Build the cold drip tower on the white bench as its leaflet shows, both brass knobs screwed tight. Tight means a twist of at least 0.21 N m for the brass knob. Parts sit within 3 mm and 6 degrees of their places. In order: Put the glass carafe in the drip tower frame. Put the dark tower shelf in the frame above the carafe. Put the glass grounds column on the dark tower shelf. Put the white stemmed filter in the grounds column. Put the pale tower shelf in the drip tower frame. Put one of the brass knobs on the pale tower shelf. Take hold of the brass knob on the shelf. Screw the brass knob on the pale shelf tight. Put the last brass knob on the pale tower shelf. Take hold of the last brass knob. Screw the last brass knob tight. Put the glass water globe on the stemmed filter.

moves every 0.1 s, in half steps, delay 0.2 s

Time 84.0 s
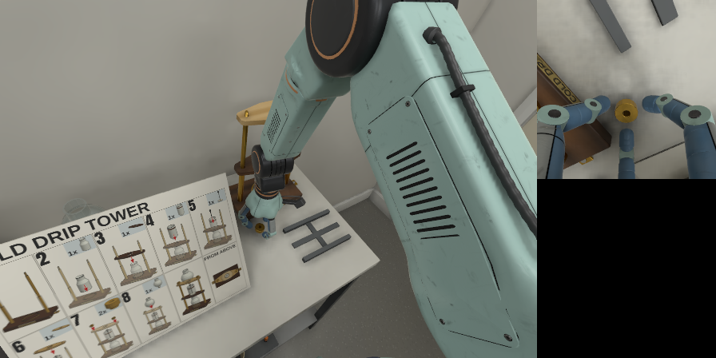C546 R515655355501600500448500414042t500471647i525514647m475515646e527513320

hold
Rt500506500i495497500m505497500
Rt500503500i498499500m501499500
Rt500506498i492496497m507496498
Rt500505500i495497500m504498500
hold
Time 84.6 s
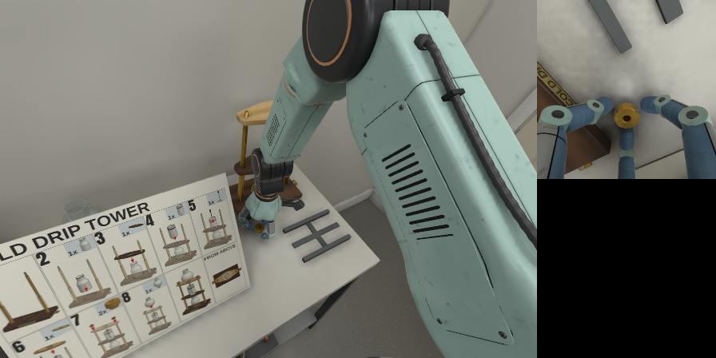C546 R515657355500600500448500414036t500474647i522513647m478513646e527515321

Rt500503501i498499501m502499501
Rt500504500i497498500m503498500
Rt500502499i498499499m501499499
Rt500506498i493496497m506496497
Rt500509495i487493493m512493494
Rt500512495i485491492m514492493
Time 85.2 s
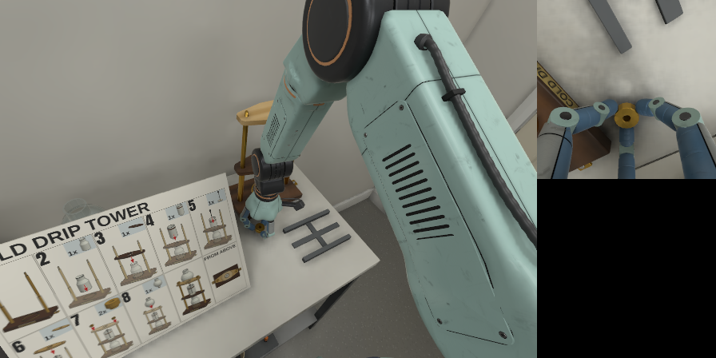C546 R515657355500600500448500414025t500480647i518510647m482511646e527515321

Rt500511495m514492493
R500498500
hold
hold
R500486500
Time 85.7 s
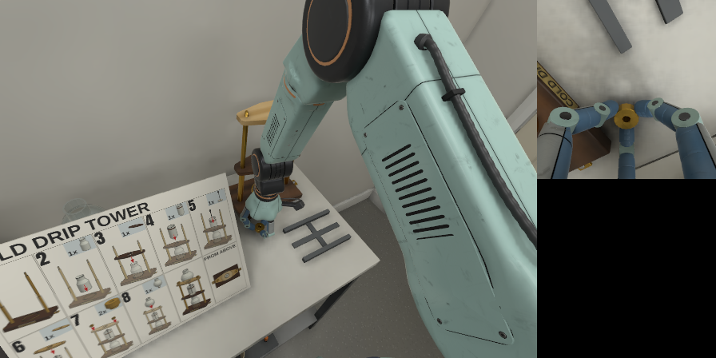C546 R515657355500600500448500414022t500481646i516509646m483510646e527515321

R498466499
R496440499500494500500
R493420497500490500500t500511495m514491493
R491402495500484500500i485492492m515491492
R493392491500480500500
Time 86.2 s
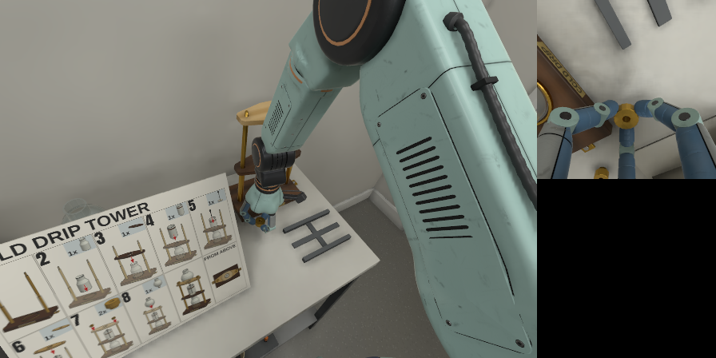C546 R515647354500600500451500413022t500481646i516509646m483510646e528509318

R495386492500478500500
R496386494497474501500
R497386497497472501500
R496384499498472499500
R494386504498472499500
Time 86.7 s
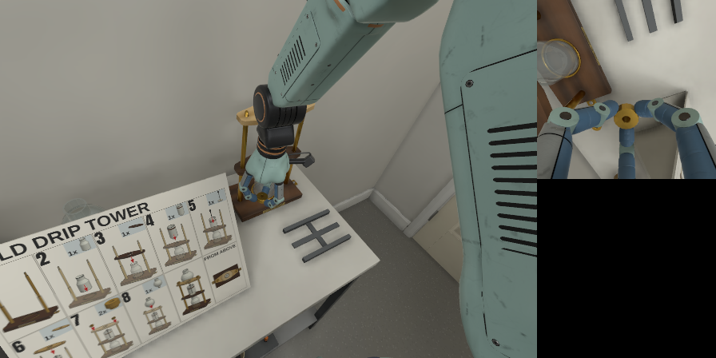C546 R513617353500600501470500405022t500481646i516509646m483510646e533489302

R494388511498470499500
R490388520500470500500
R486392527500472500500
R480398542498474499500
R472406556498476499500
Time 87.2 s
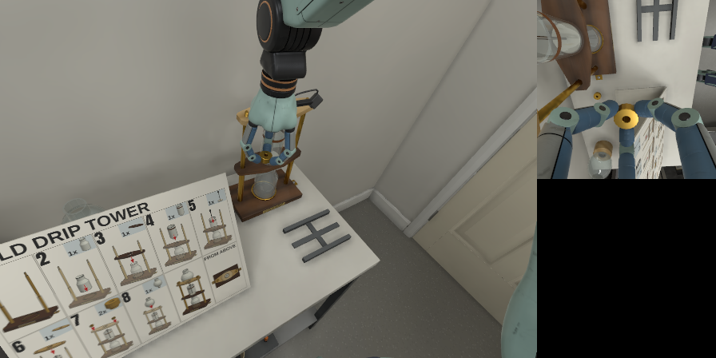C546 R511586355500600501497501400022t500481646i516509646m483510646e540477288

R465432568500478500500
R461456575500482500500
R465490568500486500500
R473516554500490500500
R484526530
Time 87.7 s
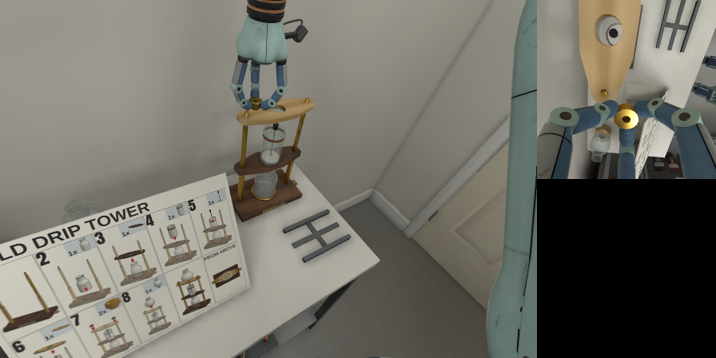C546 R503566372500600500517500401022t500481646i516509646m483510646e537481293

R494524511502498501500
R499514502
hold
hold
hold
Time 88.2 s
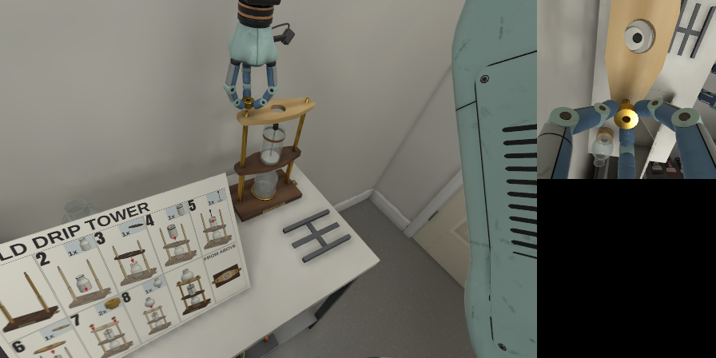C546 R500571377500600500521500402022t500481646i516509646m483510646e534487300

R500502500
R500504500
R500508500
R500510500
R500510500t500512495i486491493
R500508500
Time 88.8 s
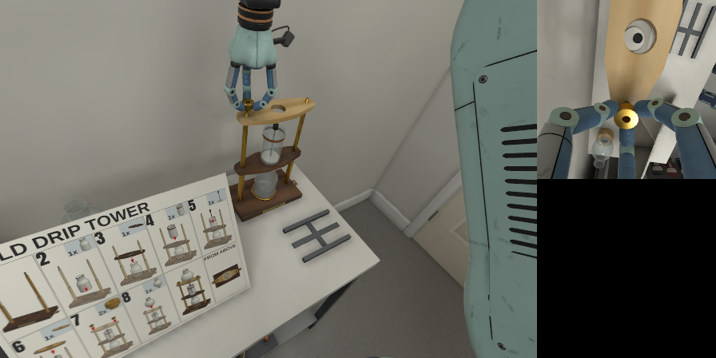C546 R500573378500600500521500402022t500481646i516509646m483510646e534487300

R500508500
R500510500
R501510503
R501504503
hold
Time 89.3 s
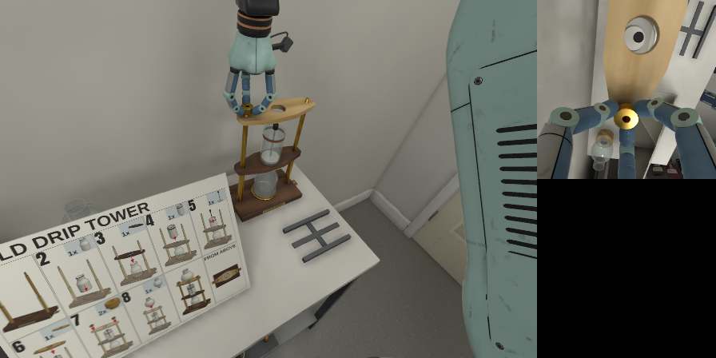C546 R500575377500600500521500402022t500481646i516509646m483511646e533488301

hold
R502500501500534500500t500512494i485491492m516489491
R502500501500570500500
R504502501498592499500
R502500501498606499500
R502500501500614500500
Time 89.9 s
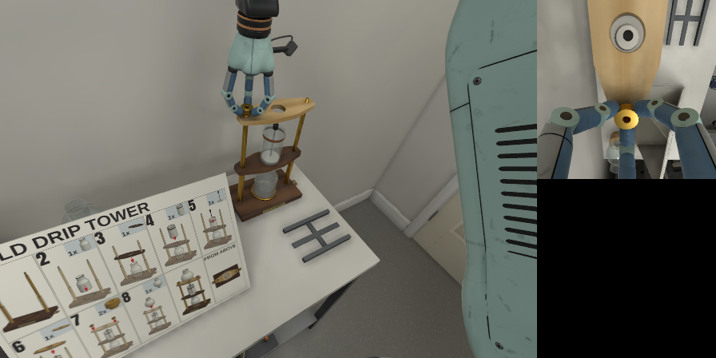C546 R500576377500600500496500400022t500482646i516509646m483511646e533488301

R502500501501616498500
R502500501498616499500
R502502501500614500500
R502500501500616500500
R500500500500616500500i483491491m515488491
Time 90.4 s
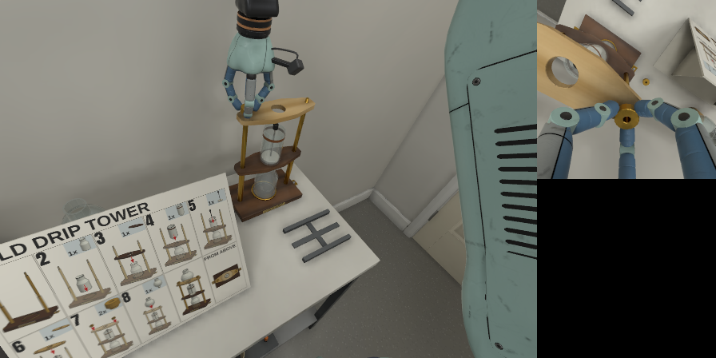C546 R500576377500600500412500453022t500482646i516509646m483511646e533488301

R499502502498614499500
R499500502498616499500
R501500503500616500500
R501500503500614500500
R501500503500616500500
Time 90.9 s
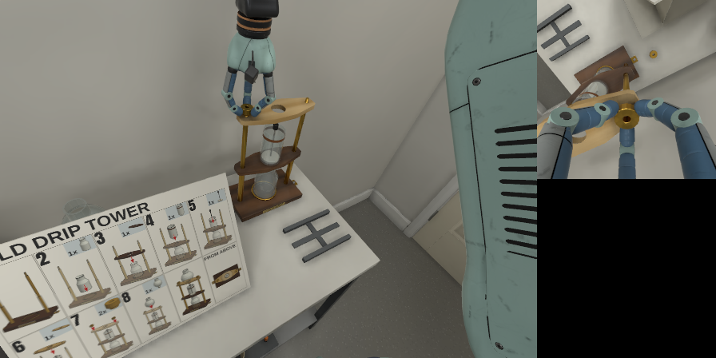C546 R499576377500600500417500556022t500482646i516509646m483511645e533488301

R501502503500616500500
R501502503500614500500
R501500503498614499500
R501500503498614499500
R501502503501616498500
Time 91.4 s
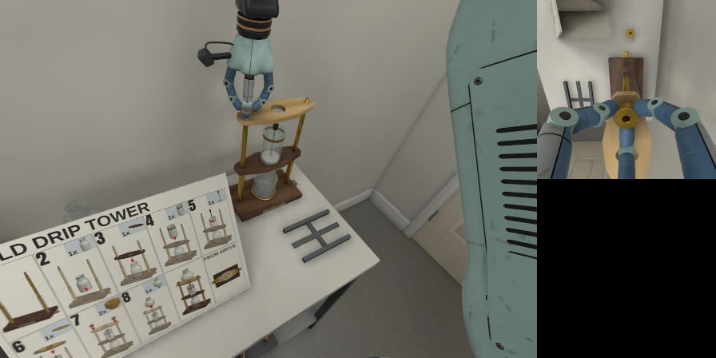C546 R499576377499600500510500599022t500481646i516509646m483510645e533488301

R501500503501616498500i484493491m514489492
R501500503500612500500
R501502503500612500500
R502500501500612500500
R502500501500614500500
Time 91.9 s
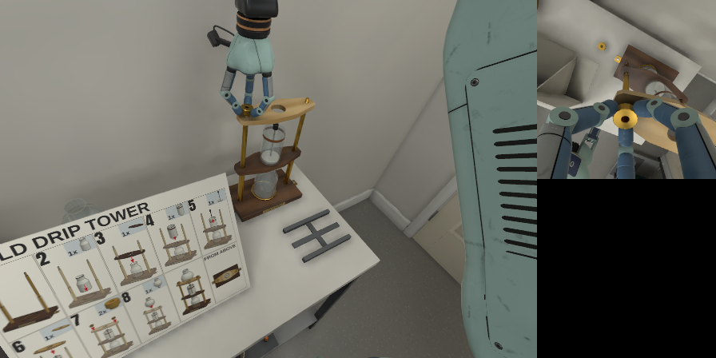C546 R499576378500600500593500538022t500480646i515509645m482509646e533488301

R502500501500614500500t500514494i486493493m516491492
R502500501501616498500
R502502501499608497500
R501502503498566499500i486492493m517490491
R501500503500524500500
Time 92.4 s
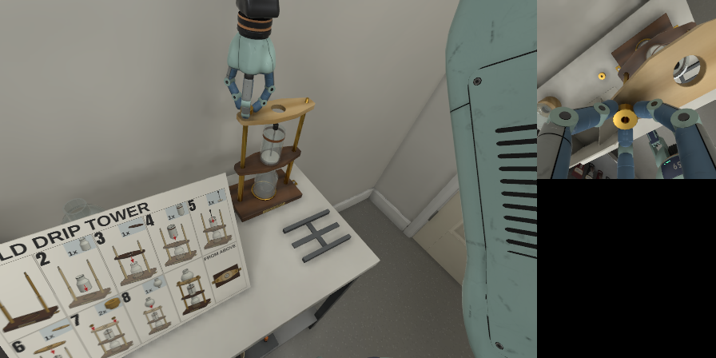C546 R500576378500600501577500437022t500481646i515509646m482509646e533488301

hold
hold
R502502501500494500500t500509495i489493494m513492493
R502502501500482500500t500503499i496497498m504497498
R501500503500442500500t500499500i501501500m499501500
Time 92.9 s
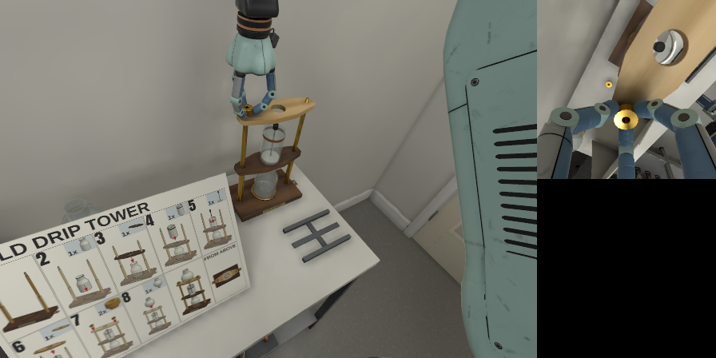C546 R500576378500600500555500417022t500482646i515510646m482510646e533488301

R499500502500402500500t500497500i503501500m498502500
R500502500500384500500t500496500i505502500m497503500
R500500500502382501500
R498498499501382503500m499501500
R498498499500380500500t500499500i503501500
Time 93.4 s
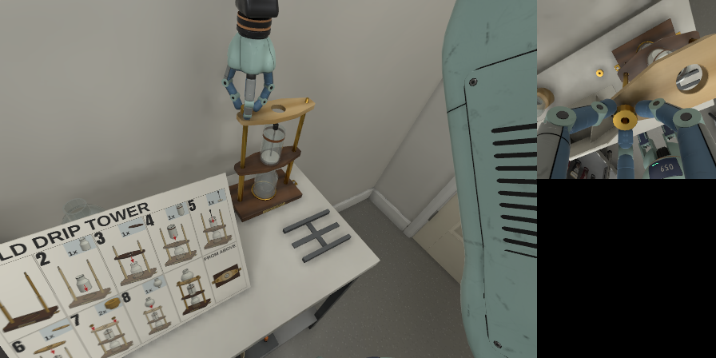C546 R500576378501600500594499466028t500478646i517511646m479511646e533488301

R500500500500380500500t500498500
R500500500500382500500
R501500498500380500500m500501500
R501500498500382500500i501500500
R500500500500380500500
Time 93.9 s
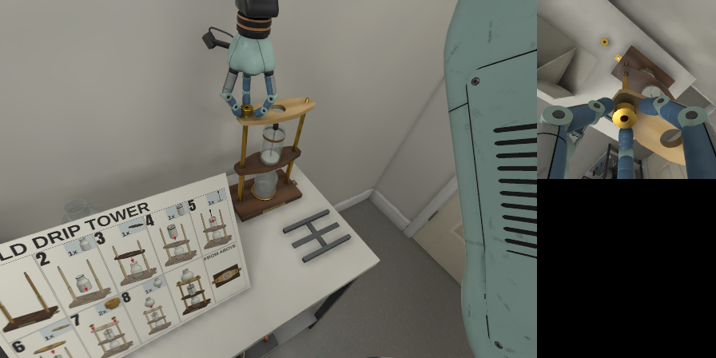C546 R500576378500600501571499571035t500475646i521513646m478512646e533488301

R500500500500382500500
R500500500500380500500
R500500500500382500500
R502500501500382500500
R500500500500384500500
